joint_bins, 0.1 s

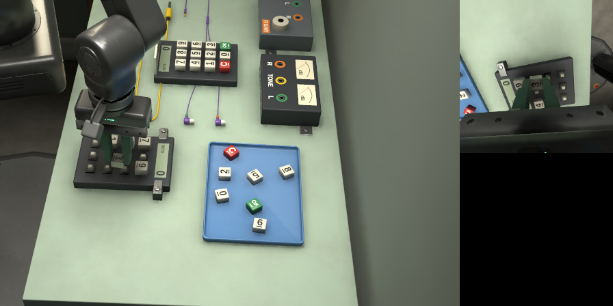R joints 54 42 108 0 30 -122, 234 -357 70, 0 0 -100, -93 38 0, 20. Torso joints 498. Camera 167 -1155 954, 21 64 -74, 97 -26 5

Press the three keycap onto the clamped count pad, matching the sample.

129 128 131 128 124 121 0 128
